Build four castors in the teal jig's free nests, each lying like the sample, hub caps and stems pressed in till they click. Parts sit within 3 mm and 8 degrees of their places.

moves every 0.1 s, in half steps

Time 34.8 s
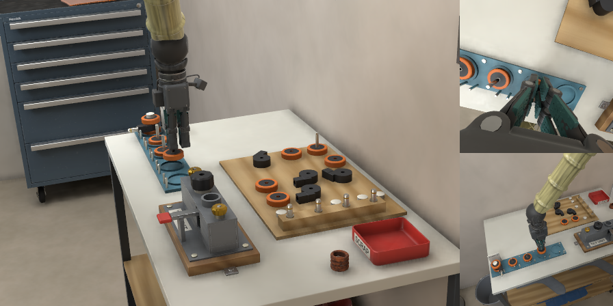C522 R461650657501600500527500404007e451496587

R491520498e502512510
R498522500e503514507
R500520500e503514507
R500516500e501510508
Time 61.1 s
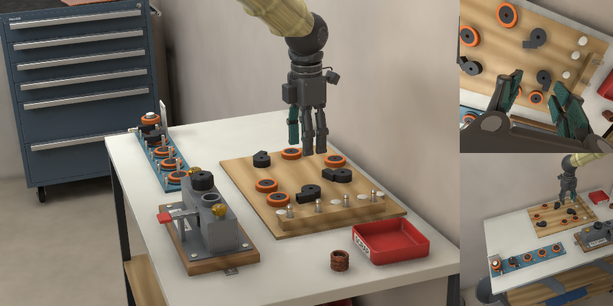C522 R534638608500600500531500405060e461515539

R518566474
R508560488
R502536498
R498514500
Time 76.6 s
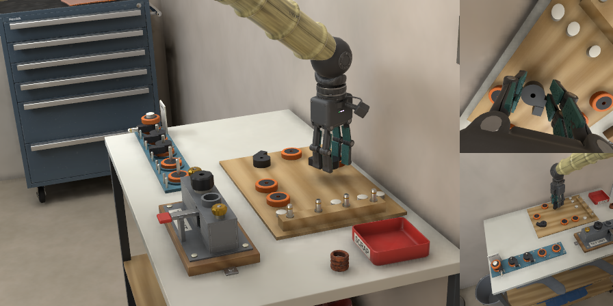C522 R546652624501600500424501435047e464529568

R416482538500464502500e491438494
R408480542500462502500e491442496
R406480542498460502500e487444498
R405480544498458502500e486448503
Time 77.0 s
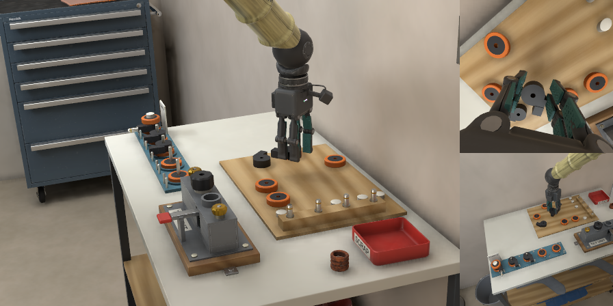C522 R526648633501600500446500416047e461516567

R405482544500460502500e487454508
R404480542500460502500e485452509
R406480542500460500500e486456511
R404480542500458502500
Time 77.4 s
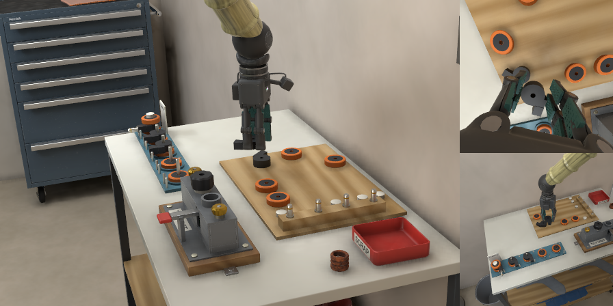C522 R505644642501600500475500403047e458505569

R406482542500460502500
R406482542500460502500
R406480542500460502500e484470521
R408480542500460500500e486476521
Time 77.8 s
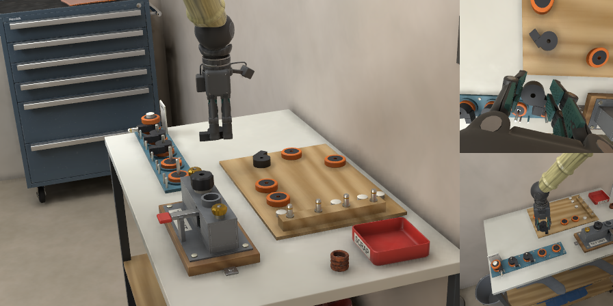C522 R484640652501600500506500400047e454497574

R417484536500466500500
R432490529500472502500
R451502523500478502500
R468514514500486502500
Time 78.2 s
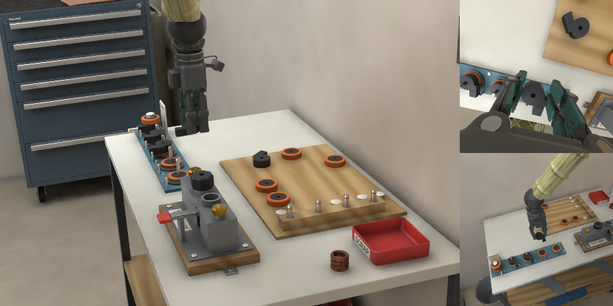C522 R471640658500600500525500403047e452493579

R485518507500494500500
R496514503500498500500
R498508500
R498504500
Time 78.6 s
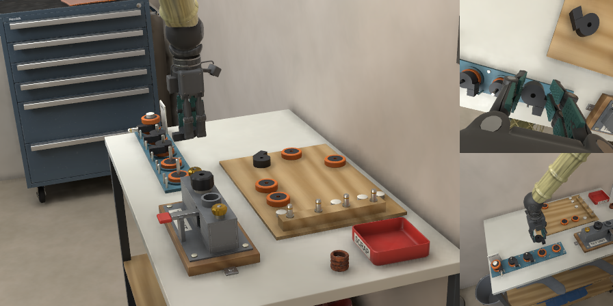C522 R470642658500600500527500404047e452495581

R500502500
hold
hold
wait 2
R483502495e498496500
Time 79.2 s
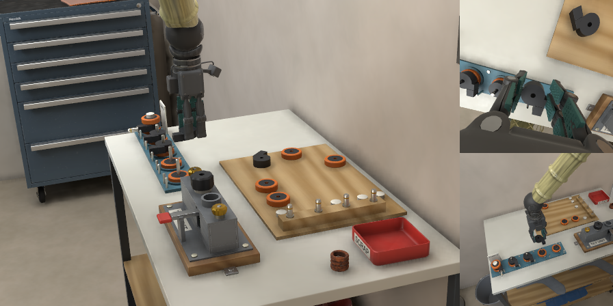C522 R470643658500600500527500404047e452495582

R468504492e494490503
R461502489e490484510
R461500489e490482510
R466504492e492488510
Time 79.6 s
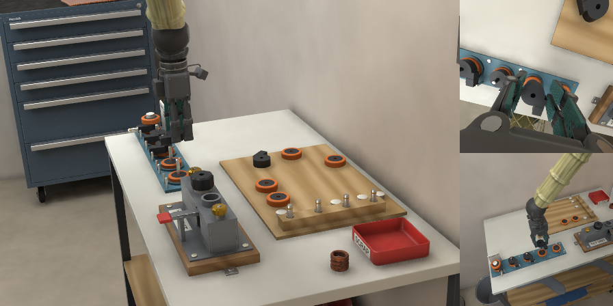C522 R461643656500600500527500404047e450491583

R477508494e496496509
R487512496e500504508
R496512499e501508506
R498514500e501510508
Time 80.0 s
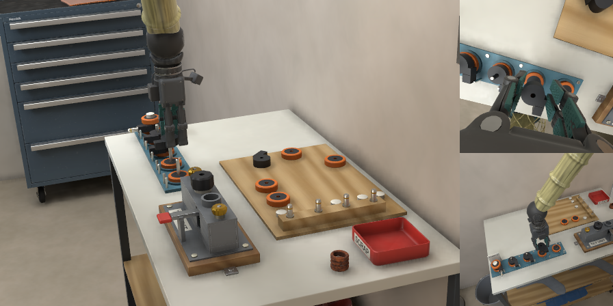C522 R459646655500600500527500404047e449492585

R500512500e503508506
R500514500e503510506
R498514500e501510508
R498510500e501506506
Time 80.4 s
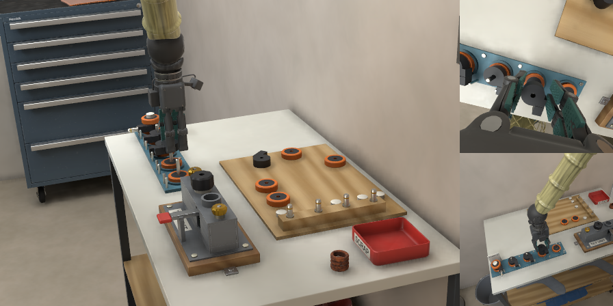C522 R459649655500600500527500404047e450494587

Re500502502
hold
R500498500
hold
hold
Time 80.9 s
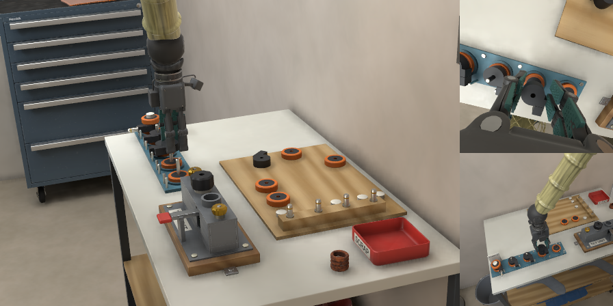C522 R459649655500600500527500404047e450494587

R500514500
R500526500
R500530500
R500528500
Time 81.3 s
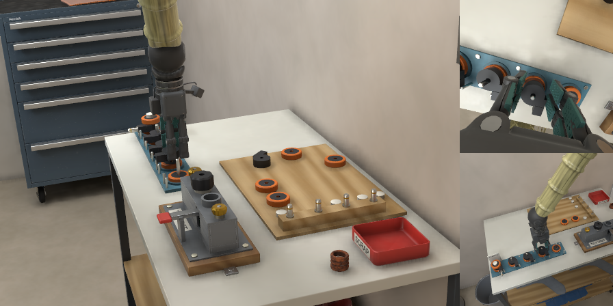C522 R459655655500600500527500404047e451497589

R498522498
R498512500
R500504500
R500502500e504504497
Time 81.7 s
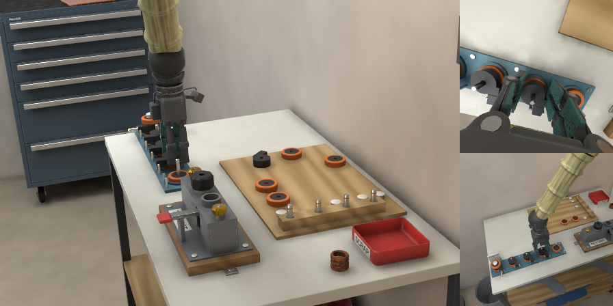C522 R459657655500600500527500404047e451499591

Re503504495
hold
R500502500500500500513
hold
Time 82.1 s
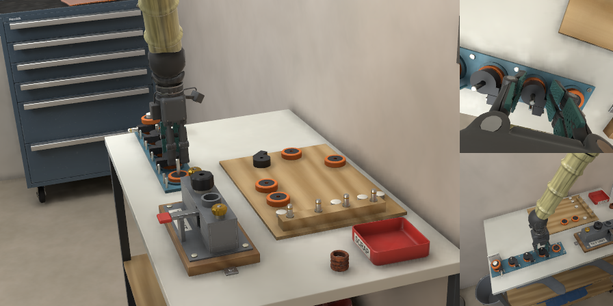C522 R459657655500600500527500404055e451499590

hold
hold
hold
hold
R500478500
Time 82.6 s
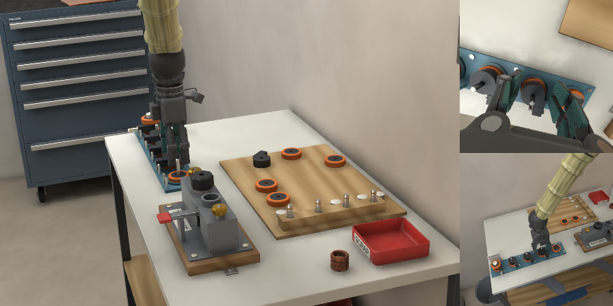C522 R459657655500600500527500404060e451499590

R502458500500500500506
R514450501500496500500e500474467
R529456501500492500500e509490460
R547472499500488500500e515506459
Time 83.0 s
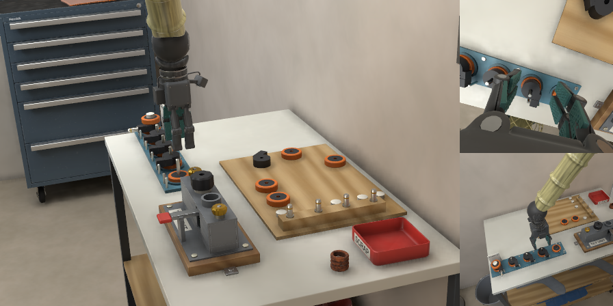C522 R464647655501600500531500405066e451495584

R563488500500484500500e521524459
R577498500500478500500e526540456
R589500497500472500500e527548458
R599502494500468500500e525550461
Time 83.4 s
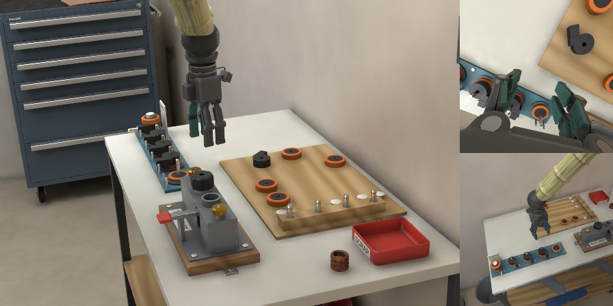C522 R481646655500600500548500412066e456502575

R600502491500466500500e524554465
R597504486500460500500e522554463
R590504481500456498500e518550466
R578502479502458498500
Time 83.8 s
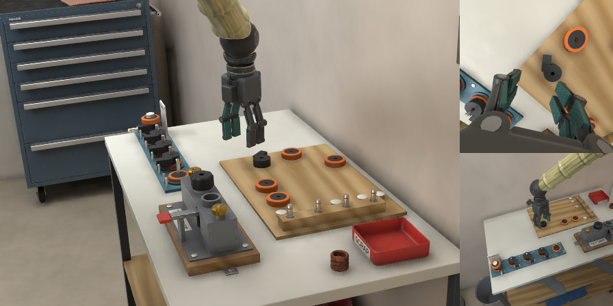C522 R502647651500600500572500431066e461514567

R556504481502464498500
R532512488500478498500
R513520495500488498500
R502518500
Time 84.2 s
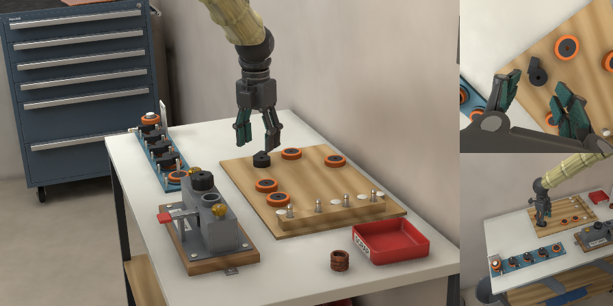C522 R508650649500600500582500443066e463520564

R500510500
hold
R498500500
hold
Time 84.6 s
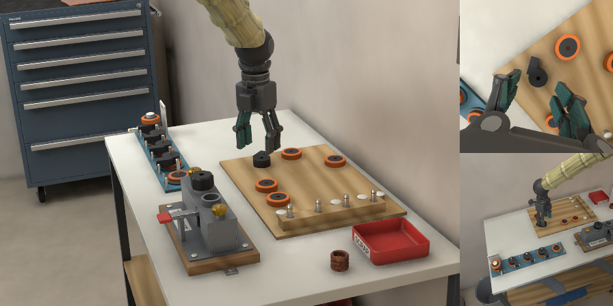C522 R508651649500600500582500443066e463521564

hold
hold
R498516500
R496534503e505530505
R496540503e505532505
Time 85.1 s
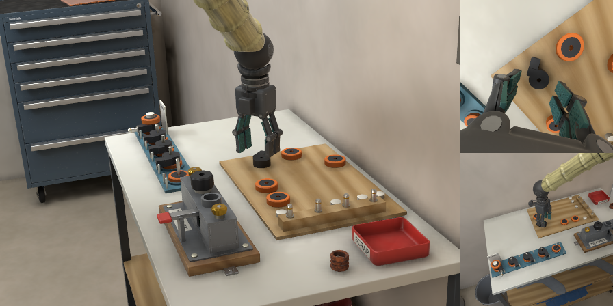C522 R508654649500600500582500443066e463524565

R500534500
R500522500
R498514498
R498508500
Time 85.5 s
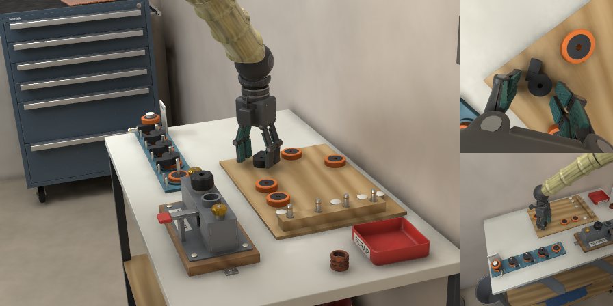C522 R508660649500600500582500443066e464527566

hold
R500500500
R500498500500500502460
R500498500500500502460
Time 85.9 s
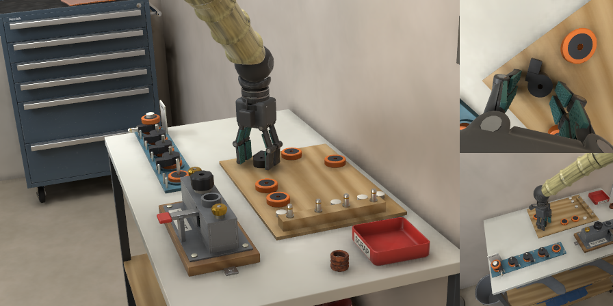C522 R508660649500600500582500443066e464528566

R500500500500502500460
hold
hold
hold
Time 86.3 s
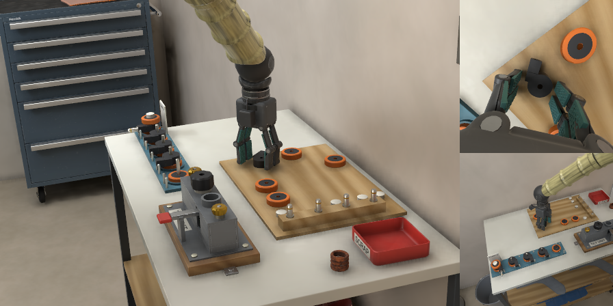C522 R508660649500600500581500442057e464528566

R500498500500500500460
R500500500500500500490
R500500500500500500490
R498500500500500500490
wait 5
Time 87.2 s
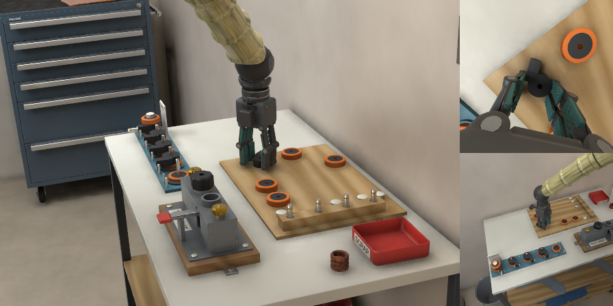C522 R508660649500600500581500442047e464528566

R498480500
R496464499500496500500
R485460495500480500500
R474470491500462500500e499480474
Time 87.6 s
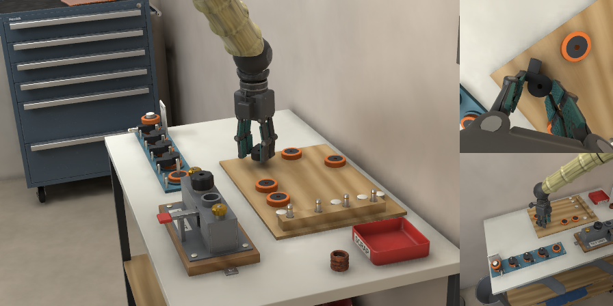C522 R507654648500600500585500447047e463523564

R465480488500448500500e500486467
R459486485500440500500e500486465
R454484484500436500500e500484465
R454484484500438502500e500488465
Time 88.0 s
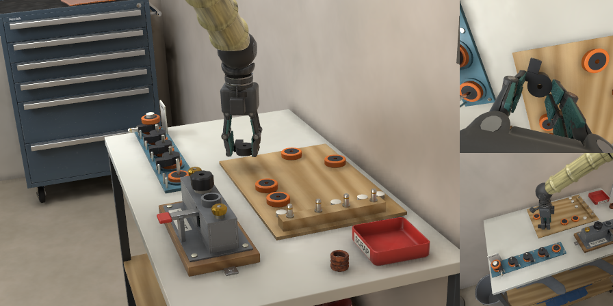C522 R498651645501600500599499488047e463519557

R454484484500438502500e498486470
R454486484500438502500e498488470
R456484484500436500500e498490470
R454484484500436500500e497488474
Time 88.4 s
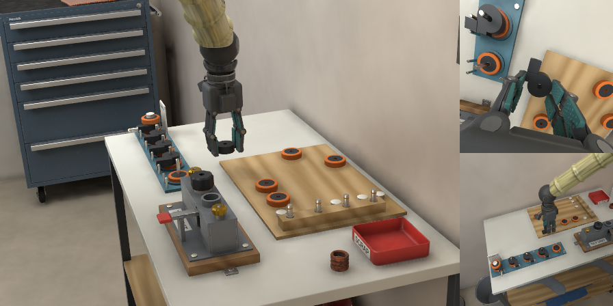C522 R488647642500600500593499536047e463516550

R454484484500438500500e497490472
R454486484500438502500e497490472
R454486484500438502500e497492474
R456484484500438500500e497492474
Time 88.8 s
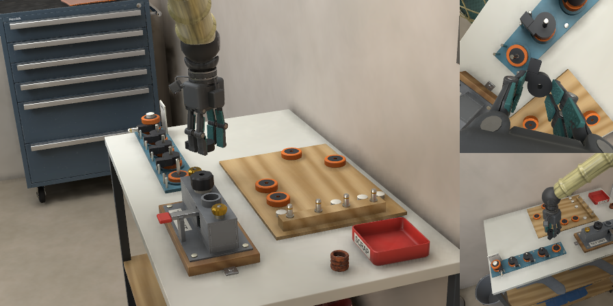C522 R478644638500600500566500575047e462514544

R455484486500436500500e496490478
R453484487500436500500e496492478
R454486484498438500500e496492478
R456486484498438502500e496492478
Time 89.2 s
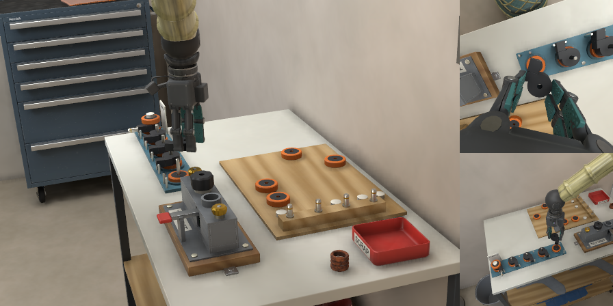C522 R468641635501600500523500597047e461511539

R456486484500438502500e496492478
R459488485500440502500e496492480
R465500488500452500500e498500490
R474514493500468500500
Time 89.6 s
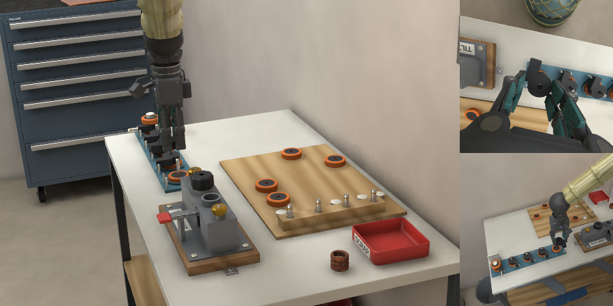C522 R459639632500600500480500598047e460510535

R487516496500484502500
R498512498
R500508500
R500506500
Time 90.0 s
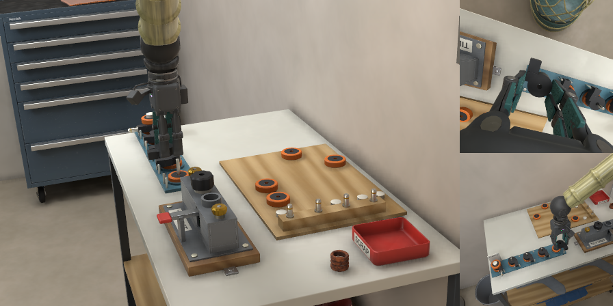C522 R458642631499600500473500596047e460512536

hold
hold
R498500500
hold
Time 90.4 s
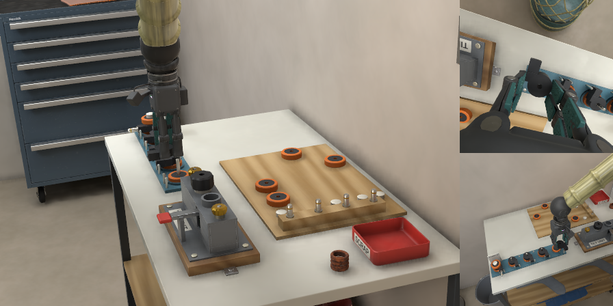C522 R458643631499600500473500596047e460512536

hold
hold
R514502512
R528504519
R530508521
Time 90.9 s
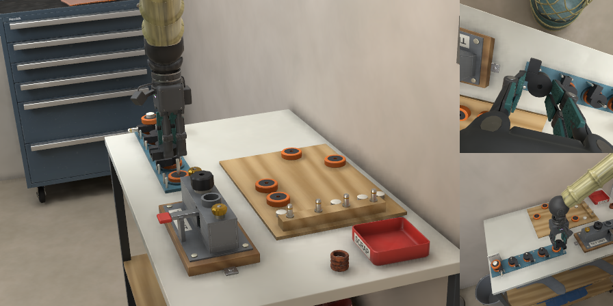C522 R461643633499600500473500596047e461513538

R525510516500500498500e505514513
R514512508e504514509
R505512503e503512506
R500512502500500500500
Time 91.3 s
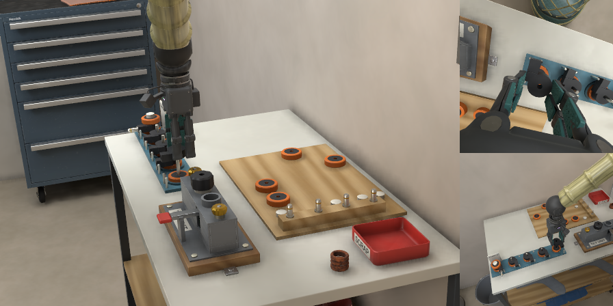C522 R464646635500600500473500596047e462516540

R500512502
R500516500
R500516500
R498510500
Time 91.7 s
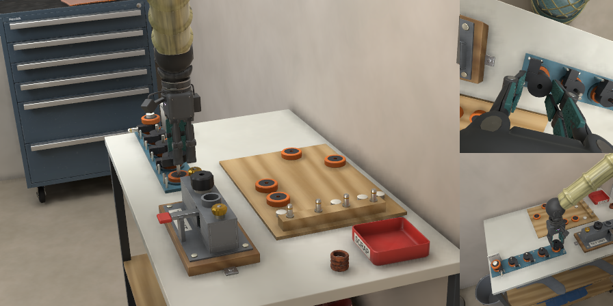C522 R464649635500600500473500596047e462517541

hold
hold
hold
R500514500
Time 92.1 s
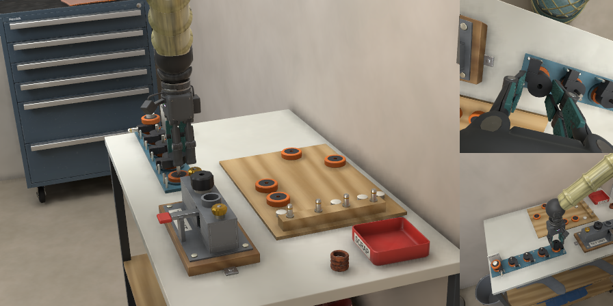C522 R464649635500600500473500596047e462518541

R500526500
R500530500
R500526500e505522503
R498520500
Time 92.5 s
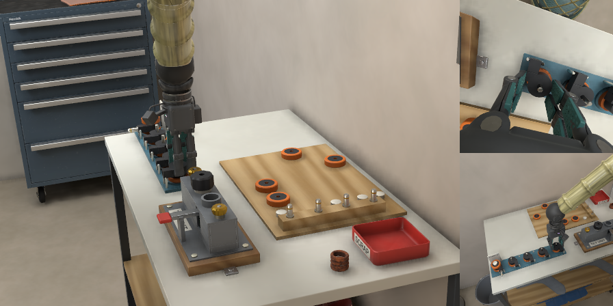C522 R464656635500600500473500596047e463521543

R500514500
R500506500
hold
hold
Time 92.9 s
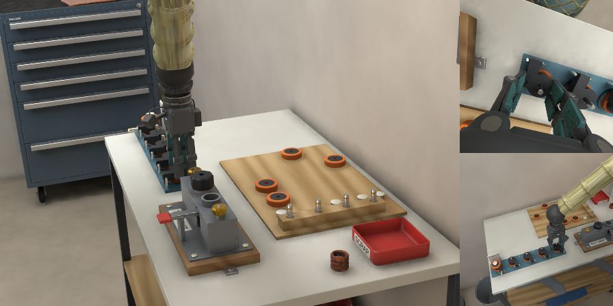C522 R464657635500600500473500596047e463523543

R500502500500500500513
hold
hold
hold
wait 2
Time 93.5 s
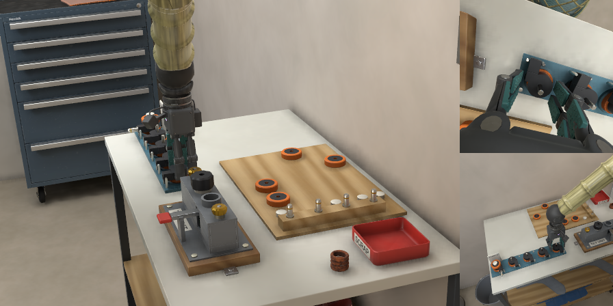C522 R464657635500600500473500596060e464523543

R500478500
R502456500500502500508
R514448499500508500500e493470483
R524452498500520500500e494480479
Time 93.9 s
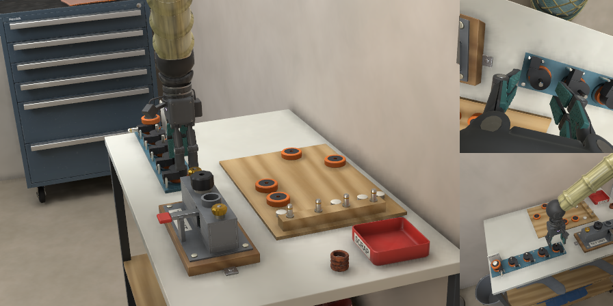C522 R466650635500600500476500597068e462518541

R542464494500538500500e495484483
R553480490498552500500e497494486
R559488489498560500500
R559490489500562500500
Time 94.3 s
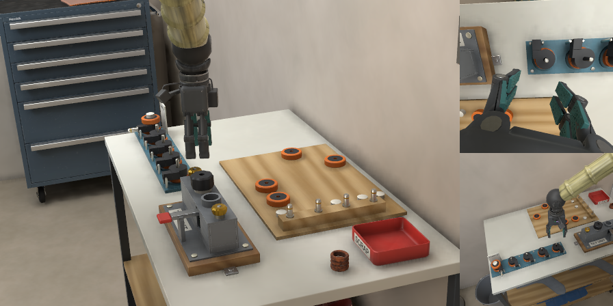C522 R476644633500600499512501599068e462516538

R557490489500562500500
R555490488500560498500e499498494
R553490488500560498500e499498494
R550492486500562500500e499498494
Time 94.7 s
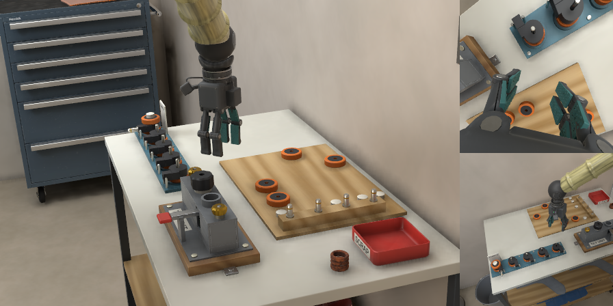C522 R489642630500600500556500583068e461515537

R546490485500560498500e498492500
R544490484500560498500e498492500
R541490482500560498500e498492498
R539492480498560500500e498492498
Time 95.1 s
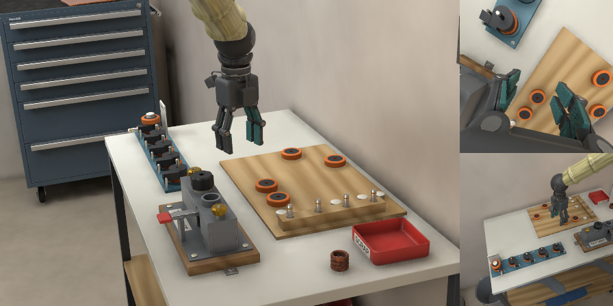C522 R498640626500600500587500549068e461513536

R537490481500562500500e498490498
R533490480500562500500e496484499
R527490479500560498500e496484499
R523490479498560498500e495486497
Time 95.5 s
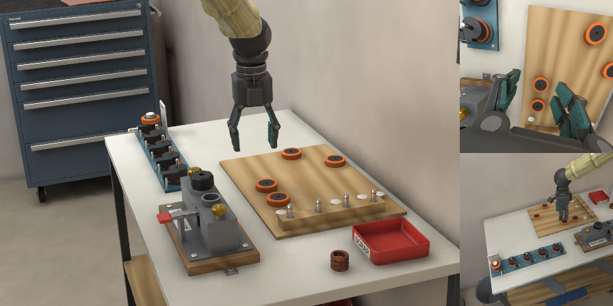C522 R506638622500600500600500504068e460511535

R519498480498560500500
R517510481500558500500
R514528485500544500500
R510542488500526498500
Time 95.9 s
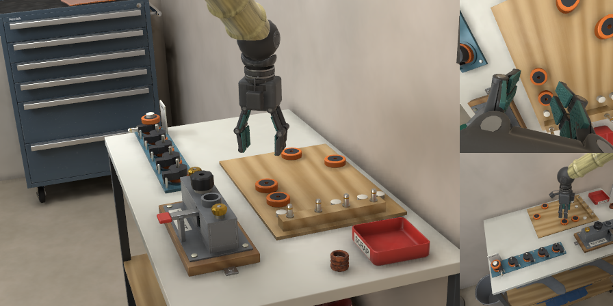C522 R510640617500600500593500464068e460510537

R505550493500512498500e510532508
R501550496
R502534498500500500500
R500514500
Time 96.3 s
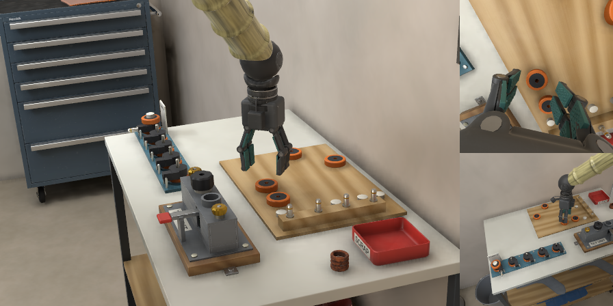C522 R511651616500600500591500459068e462516538

R498502502
hold
hold
hold
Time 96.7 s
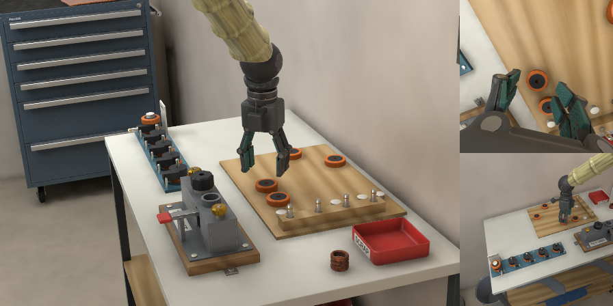C522 R510651616500600500591500459068e462516539

hold
R500516502
R500532502
R500540502
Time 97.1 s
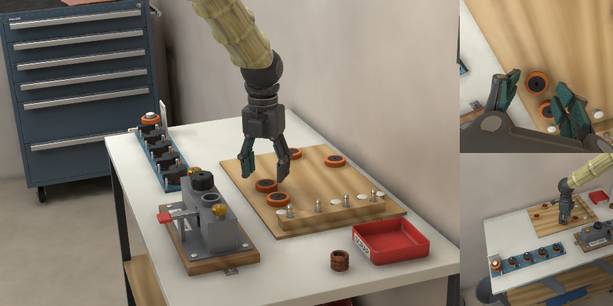C522 R511655617500600500591500459068e462518540

R500536502
R500524500
R498512498
R498506500
